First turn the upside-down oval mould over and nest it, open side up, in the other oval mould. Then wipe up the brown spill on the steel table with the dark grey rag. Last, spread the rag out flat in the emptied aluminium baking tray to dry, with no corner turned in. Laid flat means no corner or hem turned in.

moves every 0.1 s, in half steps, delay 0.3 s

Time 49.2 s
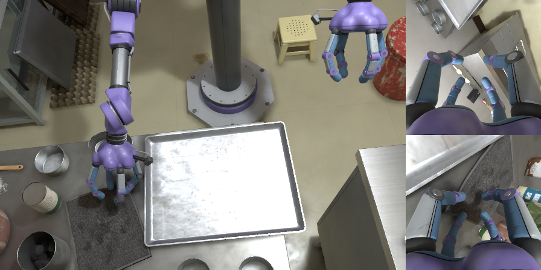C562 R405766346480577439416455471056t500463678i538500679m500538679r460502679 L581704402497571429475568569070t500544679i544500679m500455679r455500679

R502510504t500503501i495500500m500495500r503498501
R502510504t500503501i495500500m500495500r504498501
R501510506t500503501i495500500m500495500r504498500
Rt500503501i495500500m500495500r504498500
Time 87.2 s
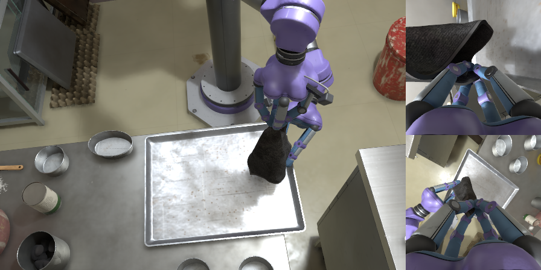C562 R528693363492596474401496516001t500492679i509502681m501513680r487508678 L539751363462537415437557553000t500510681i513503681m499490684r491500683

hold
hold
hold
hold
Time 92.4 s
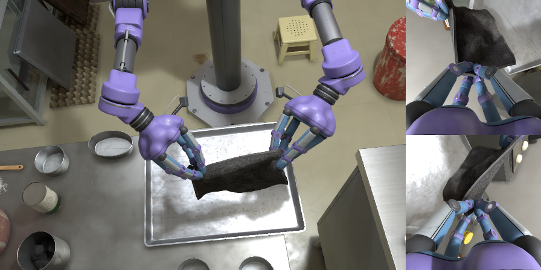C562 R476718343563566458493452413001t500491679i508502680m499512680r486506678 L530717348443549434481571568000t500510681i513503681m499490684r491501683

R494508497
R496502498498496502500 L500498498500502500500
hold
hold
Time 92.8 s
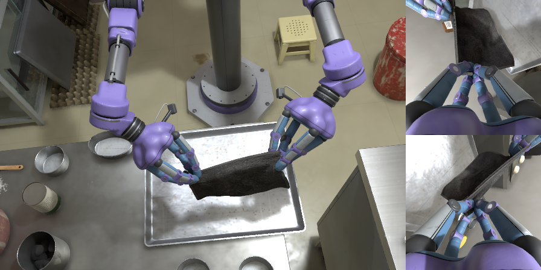C562 R473721341568564464506446416001t500491679i508502680m499512680r486506678 L530716346442550436485571569000t500510681i513503681m499490684r491501683

R498500500
hold
hold
hold
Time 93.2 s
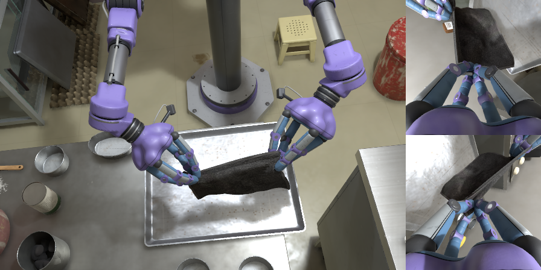C562 R472722341568564464507446416001t500491679i508502680m499512680r486506678 L529716346441550436485571569000t500510681i513503681m499490684r491501683

hold
hold
hold
hold
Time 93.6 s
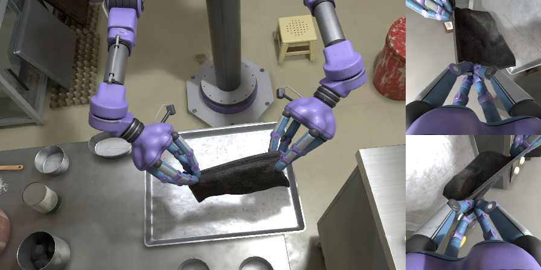C562 R472722341568564464507446416001t500491679i508502680m499512680r486506678 L529716346441550436485571569000t500510681i513503681m499490684r491501683

hold
hold
hold
hold
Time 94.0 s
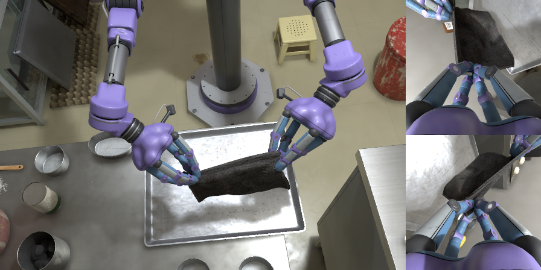C562 R472722341568564464507446416001t500491679i508502680m499512680r486506678 L529716346441550436485571569000t500510681i513503681m499490684r491501683

hold
hold
hold
hold
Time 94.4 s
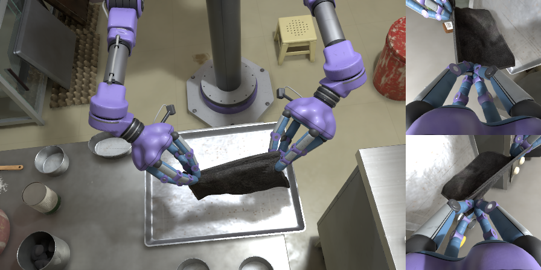C562 R472722341568564464507446416001t500491679i508502680m499512680r486506678 L529716346441550436485571569000t500510681i513503681m499490684r491501683

hold
hold
hold
hold
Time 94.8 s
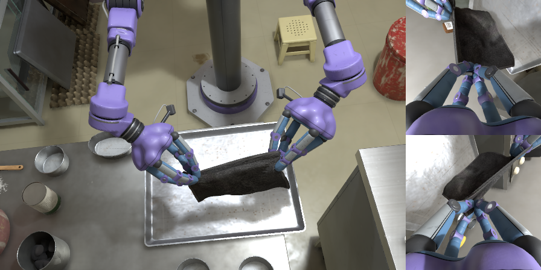C562 R472722341568564464507446416001t500491679i508502680m499512680r486506678 L529716346441550436485571569000t500510681i513503681m499490684r491501683

hold
hold
hold
R500504500 L500504502500500498500
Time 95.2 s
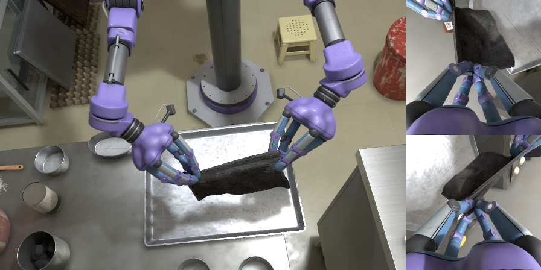C562 R472722341568564464507446416001t500491679i508502680m499512680r486506678 L529716346441550436485571569000t500510681i513503681m499490684r491501683

R498508502 L500510502
R498516502 L498518502500500496500
R496524504 L498528504501502494500
R495532506 L495536507503502492500
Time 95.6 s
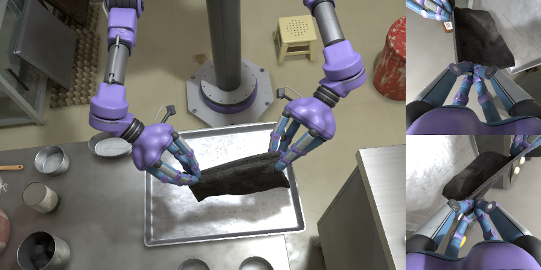C562 R472722341568564464507446416001t500491679i508502680m499512680r486506678 L529717347442551436486571569000t500510681i513503681m499490684r491501683

R495536507502500500500 L495540509503502492500
R496538514502498500500 L494542513503502492500
R496536520502498500500 L494542521501504492500
R495538526504498500500 L493540529501508492500
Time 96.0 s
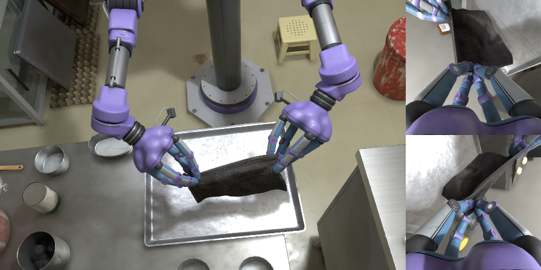C562 R472728342568564464507446416001t500491679i508502680m499512680r486506678 L529723348443554438490571570000t500510681i513503681m499490684r491501683

R495538530506498501500 L494540534501508492500
R496538532506496501500 L494540536501508492500
R496540534506496501500 L494542538503508492500
R496538534506496499500 L494540538503508492500
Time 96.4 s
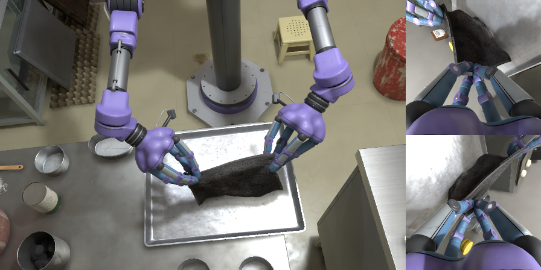C562 R471736347568565467508448415001t500491679i508502680m499512680r486506678 L527732353444558440497570571000t500510681i512503681m499490684r491501683

R496540534506496499500 L494540540503508492500
R494538534506496501500 L493540542505506491500
R496538532506494501500 L494540540505504491500
R497536530506494501500 L494542540507502491500
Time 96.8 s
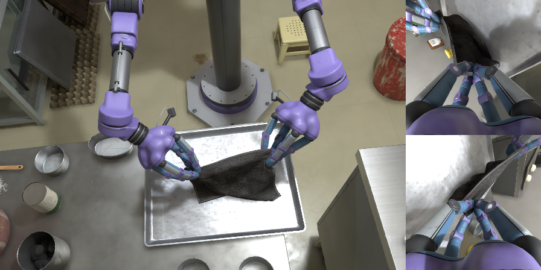C562 R470744354569566472510452413001t500491679i508502680m499512680r486506678 L526741361445562445505569572000t500510681i512503681m499490684r491501683

R497536530506494501500 L493542542507504491500
R497536530506494503500 L494538540507506491500
R497534528506494503500 L494538538507506491500
R497532524506494503500 L494536534509508491500
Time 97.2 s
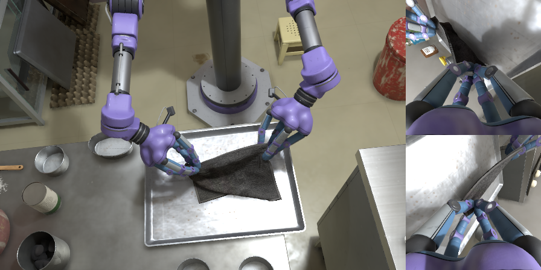C562 R469752361570568477514456411001t500491679i508502680m499512680r486506678 L525750370448568449512565575000t500510681i512503681m499490684r491501683

R498528522506494503500 L496534532509512491500
R500526520504494502500 L499530530509514491500
R500524518504494502500 L497530530509516491500
R498522516504494502500 L497526526509514493500
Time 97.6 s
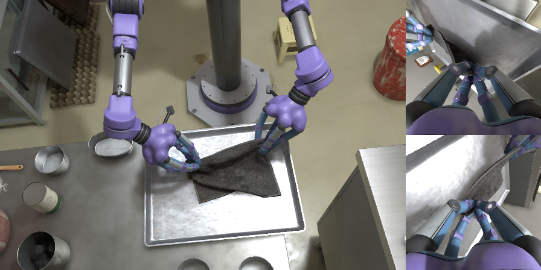C562 R468760367569570483518460410001t500491679i508502680m499512680r486506678 L524758378450574455520560577000t500510681i512503681m499490684r491501683

R498518514504496500500 L498522520507512495500
R499512510502496500500 L498516514504508496500
R499508506 L499510510504506496500
R500504502
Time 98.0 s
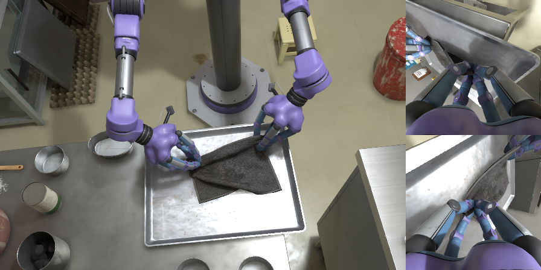C562 R468765371569571487522462410001t500491679i508502680m499512680r486506678 L523765384450579465531554578000t500510681i512503681m499490684r491501683

hold
L500500500
hold
R500500498500498502500t500524484i466498474m501466475r532496478
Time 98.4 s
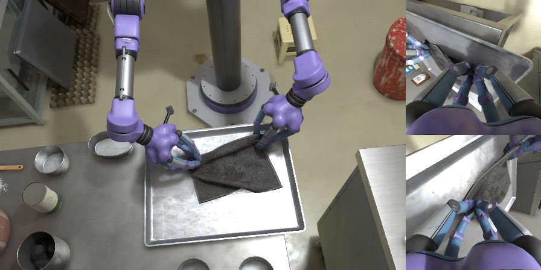C562 R468766372569571488523463410001t500491679i508502680m499512680r486506678 L523766386450581469535552578000t500510681i512503681m499490684r491501683

R499504494491488505500t500510491i484498488m501481485r517496487
R499510488485476510500t500483499i513498497m501515500r486496500
R499510492483468512500t500463501i537498499m501537502r466496503
R500504496483468512500t500461503i536499501m501533501r470496501
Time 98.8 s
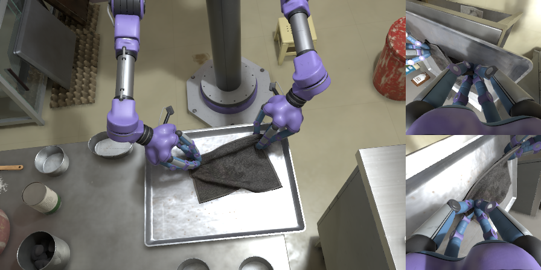C562 R468766372568572489525463411001t500491679i508502680m499512680r486506678 L523766386450581469535552578000t500510681i512503681m499490684r491501683

R500508504488476513500t500471501i530500501m500525500r466496502
R501514508499486512500t500472501i514500500m500511499r471495501
R501516508503490510500t500473502i506500500r474495502
R501516510503490510500t500476504m500502500r477495503
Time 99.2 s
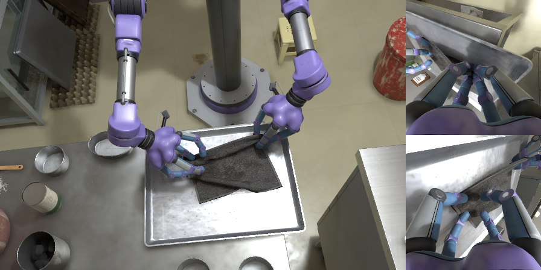C562 R468766370565576493546454424056t500466676i540500679m500541679r465503676 L523766386450581469535552578000t500510681i512503681m499490684r491501683

Rt500483504i498500499m500496499r486496503
R499520512t500501502i486500496m500485495r507498500
R498520514t500512499i475500491m500474490r522499495
R500518514t500518496i470500487m500470486r531498490
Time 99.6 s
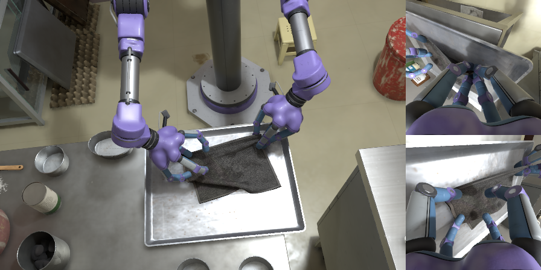C562 R469765370560580498554457428077t500452674i549500679m500549679r451501675 L523766386450581469535552578000t500510681i513503681m499490684r491501683

R505510509t500512498i481500492m500481492r522498493
R508502505t500503502i496500501m500496502r506499501
R506498505t500482508i529500512m500531512r474500511
R504498504t500480507i530500511
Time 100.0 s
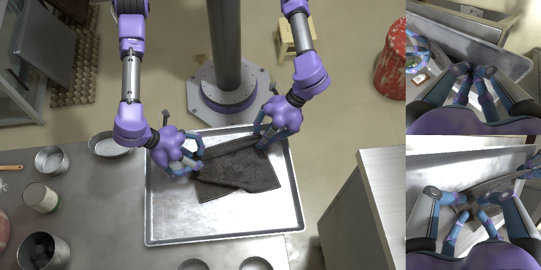C562 R469767372559581499555459428033t500467671i521500668m500520667r475500669 L523766386450581469535552578000t500510681i513503681m499490684r491501683

R504500504t500480506
R503506508t500483505m500509502r487500503
R503508508t500484504r488499502
R503510508500500500500t500484504r489499502
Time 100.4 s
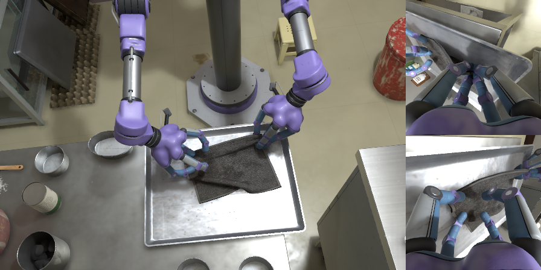C562 R470765372559580498555458428065t500459676i544500678m500543678r460501677 L523766386450581469535552578000t500510681i513503681m499490684r491501683

R503512508r490499502
R503512510t500486503
R503512510t500486503r492499502
R503510510
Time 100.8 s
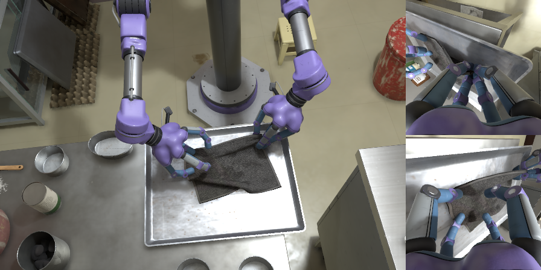C562 R471764373559581498555458428075t500453678i548500679m500548679r453500678 L523766386450581469535552578000t500510681i513503681m499490684r491501683

R505510511t500487503
R505510509t500488503r493501502
R505510509
R503510508
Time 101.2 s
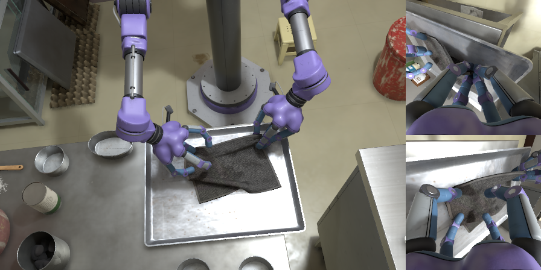C562 R472764374559581498555458428078t500450678i548500679m500548679r451499679 L523766386450581469535552578000t500510681i513503681m499490684r491501683

R505510511t500491503
R505508509r496502501
Rt500492502
Rt500493502r498502501
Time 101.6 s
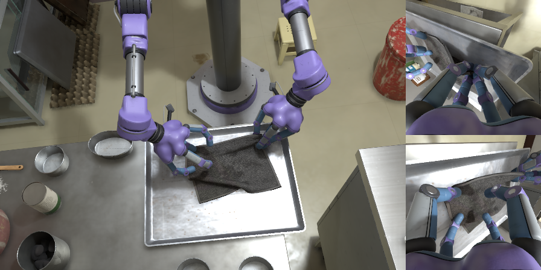C562 R473764374559581498555458428080t500449679i548500679m500548679r449499679 L523766386450581469535552578000t500510681i513503681m499490684r491501683

Rt500494501
Rt500495501r499502500
R500510504t500504500i495500500m500495500r505501500
R498512504t500507499r507500499
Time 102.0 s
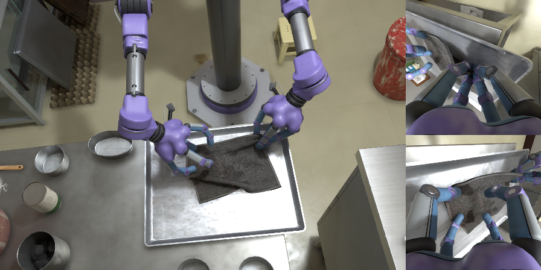C562 R473763375559581498555458428080t500448680i548500679m500548679r448500680 L523766386450581469535552578000t500510681i513503681m499490684r491501683

R496512502t500507499i495500500m500495500r507499499
R494510499t500506500i495500500m500495500r506499500
R494508497t500504500i495500500m500495500r505499500
R494508497t500504500i495500500m500495500r505499500
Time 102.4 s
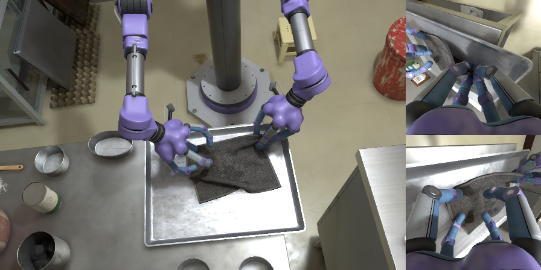C562 R473764375559581499555458428069t500455679i544500679m500544679r454501679 L523766386450581469535552578000t500510681i513503681m499490684r491501683

R494506497t500504500i495500500m500495500r505499500
R494506497t500503501i495500500m500495500r504499501
R496506498t500503501i495500500m500495500r504499501
R496506498t500503501i495500500m500495500r505499500
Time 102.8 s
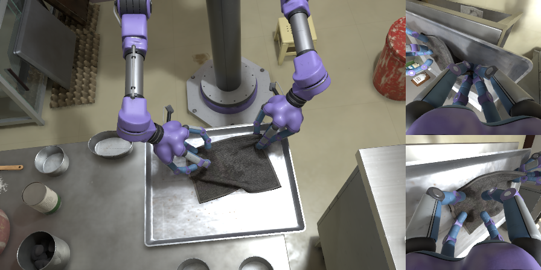C562 R472765374559581498555458428056t500463678i539500679m500539679r461501678 L523766386450581469535552578000t500510681i513503681m499490684r491501683

R496506498t500504501i495500500m500495500r505499500
R496506498t500504501i494500500m500494500r505499500
R496506498t500504500i494500500m500494500r505499500
R494506497t500505500i494500500m500494500r505499500
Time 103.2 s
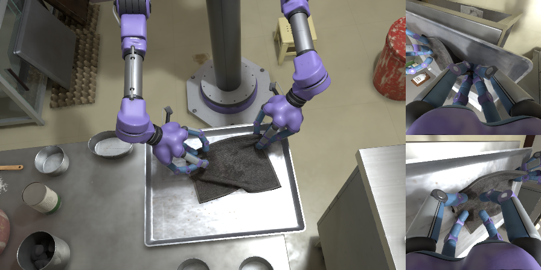C562 R471766374559580498555458428044t500469678i533500679m500533679r467501679 L523766386450581469535552578000t500510681i513503681m499490684r491501683

R494506497t500504500i494500499m500494499r505499500
R496506498t500504500i494500499m500494499r504499500
R496504496t500504501i495500500m500495500r504498501
R496504496t500503501i496500500m500496500r504498500
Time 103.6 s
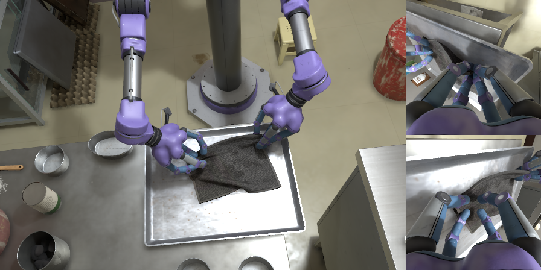C562 R470766373559580498555458428032t500475678i527500679m500527679r473501679 L523766386450581469535552578000t500510681i513503681m499490684r491501683

R496504496t500504500i495500500m500495500r505498500
R496504498t500505500i495500500m500495500r505499500
R496506498i495500500m500495500r505499500
R494506497t500505500i495500500m500495500r505498500
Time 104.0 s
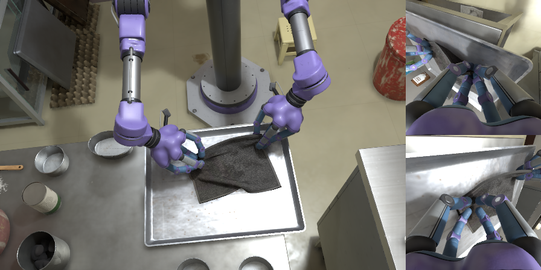C562 R469767372559580498555458428020t500481679i521500679m500521679r479501679 L523766386450581469535552578000t500510681i513503681m499490684r491501683

R494504495t500505500i494500500m500494500r506498500
R496506496t500505500i494500500m500494500r506497500
R496506496t500506499i494500499m500494499r507497499
R496506498t500501499i492500500m500492500r508496499
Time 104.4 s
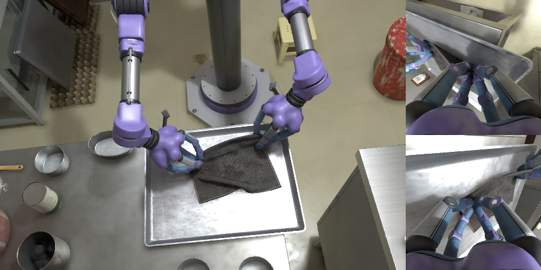C562 R468768372559580498555458428008t500486679i514500679m500514679r484503679 L523766386450581469535552578000t500510681i513503681m499490684r491501683

R496508498i491500500m500491500r503496498
R496508500i490500499m500490499
Rt500511495i483501489m500483489r517496491
Rt500519489i471501477m500471477r530496482
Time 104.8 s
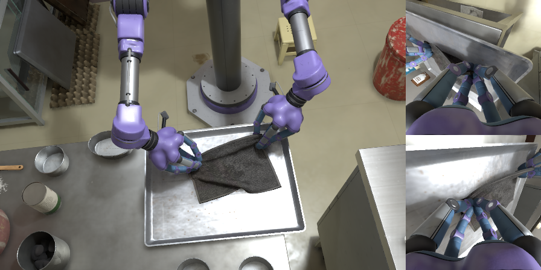C562 R468768371560580498555458428004t500488680i511500682m500511682r486504682 L523766386450581469535552578000t500510681i513503681m499490684r491501683

Rt500525484i463501468m501462468r539496473
Ri463501470m501463470
Ri463501472m500464472
hold
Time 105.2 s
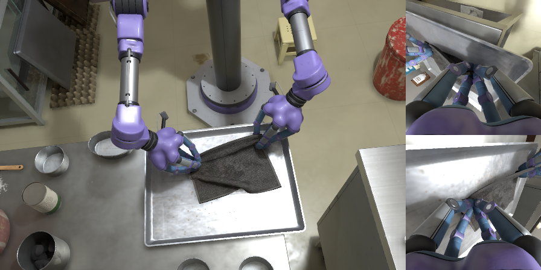C562 R468768370559580498555458428000t500489679i509499681m500509681r487505680 L523766386450581469535552578000t500510681i513503681m499490684r491501683

hold
R500498500 L500494498498498502500
R500492498500502500500 L500488496
R501482494500504498500 L501482494498496504500
R501474490500504498500 L501476492498496504500
R501468488500504496500 L501472490497494506500
R501468490500504496500 L501470490497494506500
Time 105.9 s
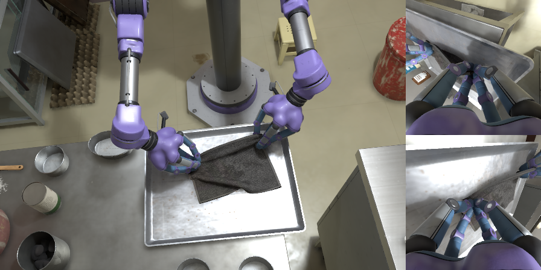C562 R468767370559580498555458428000t500490679i509499681m500509681r487505680 L523765386450580468534553578000t500510681i513503681m499490684r491501683

R501474492500504498500 L501474492498496504500
R503480494500504498500 L501480494498498504500
L500490496
hold
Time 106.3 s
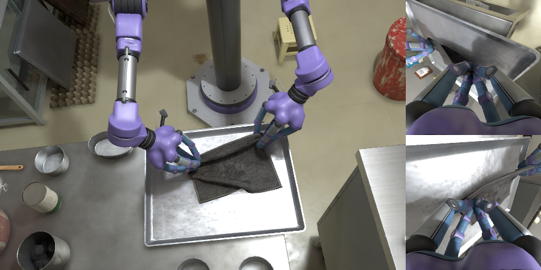C562 R468761368561579496551457426000t500490679i509499681m500509681r487505680 L523759384449578464529555578000t500510681i513503681m499490684r491501683

R500500500
hold
hold
hold
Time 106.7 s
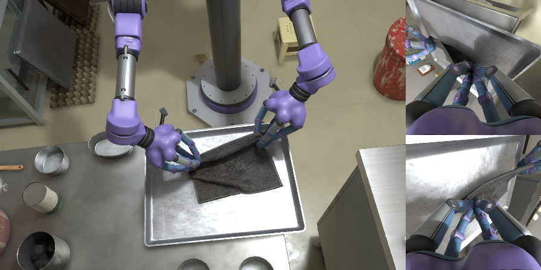C562 R468759367562579495550457425000t500490679i509499681m500509681r487505680 L523757383448577463527557578000t500510681i513503681m499490684r491501683

R501492494500502498500 L501490494498496502500
R499482490498504498500 L502478486497494506500
R500470484498508496500 L502468478495492507500
R500462478499510494500 L503458472493488509500
R502450468499512492500 L502446462493484511500
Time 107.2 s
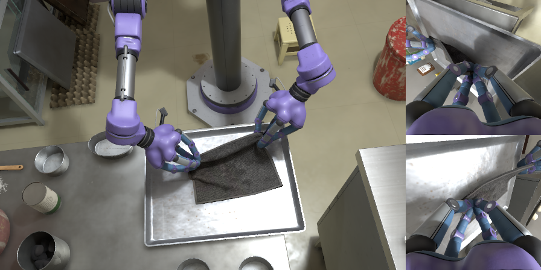C562 R468758367562578495549456425000t500490679i509499681m500509681r487505680 L523756382448576462526557578000t500510681i513503681m499490684r491501683

R500444462499516490500 L504438450492484513500
R501442456497518490500 L505438442492482513500
R501440454497518490500 L505440440492482513500
R503444452497518490500 L505442438493482511500
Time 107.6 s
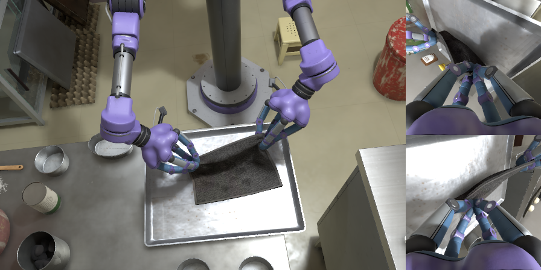C562 R468750362565576490542454422000t500490679i509499681m500509681r487505680 L524747376446571454516562577000t500510681i513503681m499490684r491500683

R504450450497520490500 L505448434493482511500
R504454450495520487500 L503454434491482511500
R504458450495520489500 L505460438489482511500
R503466452495520489500 L505468442489480511500
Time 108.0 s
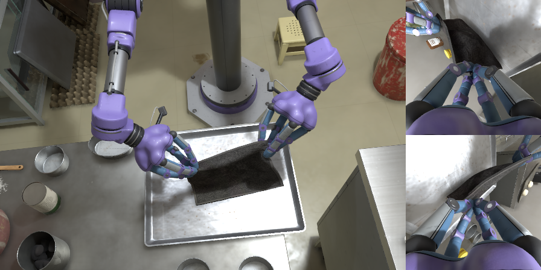C562 R469737352568570480527450418000t500490679i509499681m500509681r488505680 L525734363447563444500566575000t500510681i513503681m499490684r491500683

R505472456495520489500 L504474446488478513500
R504478460495518491500 L502478450489478511500
R504482462495518493500 L501484456491478509500
R504486468495514493500 L500488464493478507500
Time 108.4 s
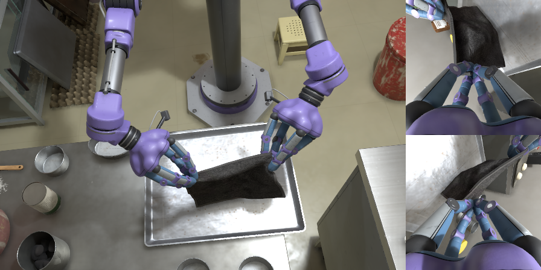C562 R470728341570564468511446417000t500490679i509499681m500509681r488505680 L526725349450555433484571569000t500509681i513503681m499490684r491500683

R501492476496512496500 L499494472493480505500
R500494484498508498500 L498496480496484504500
R501496488498506498500 L500498486496488504500
L499498492
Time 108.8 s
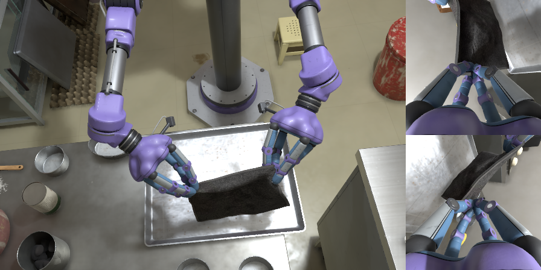C562 R471724332569559458498443418000t500490679i509499681m500509681r488505680 L527720339458547422469573561000t500509681i513503681m499490684r491500683

R500500498
Lr544500470
hold
hold
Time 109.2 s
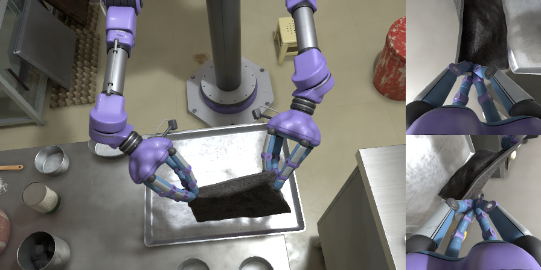C562 R471723330568557454493442419000t500490679i509499681m500509681r488505680 L527720335463543418462574556000t500509681i513503681m499490684r491500683

hold
hold
hold
R500500502 L502506504
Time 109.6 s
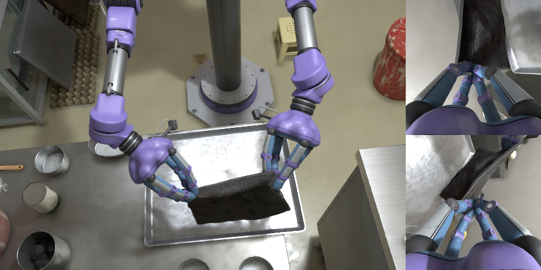C562 R471723330568557454493442419000t500490679i509499681m500509681r488505680 L527720335463543418462574556000t500509681i513503681m499490684r491500683

R499502506 L501514506
R499504510500498502500 L499522510
R500506514502496502500 L498528516498500502500
R500506518502496502500 L498536522
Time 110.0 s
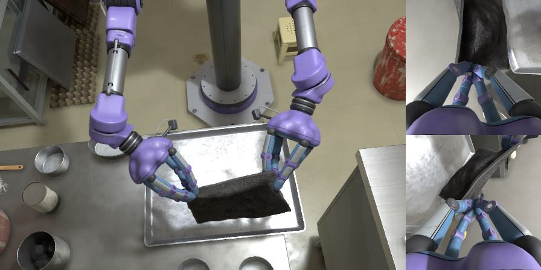C562 R471723330568557454493442419000t500490679i509499681m500509681r488505680 L527720335463543418462574556000t500509681i513503681m499490684r491500683

R500506522500494502500 L497542524
R497510524502494500500 L495542526498502500500
R497512524502494500500 L497542530500504500500
R499516528502492502500 L498540532502506498500
